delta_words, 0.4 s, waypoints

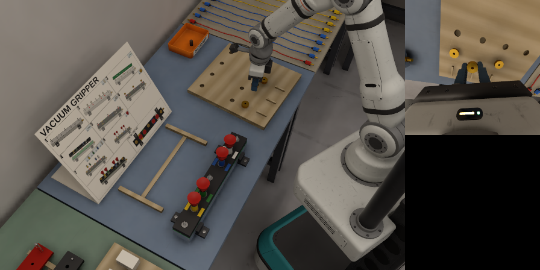R 184 1092 1009, 0 100 0, 23 0 97, 24. Base. Camera 1177, 0 81 59, 100 0 0

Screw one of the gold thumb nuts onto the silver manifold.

R left 37 up 41 near 84 ccw 41 close 24 B500500500
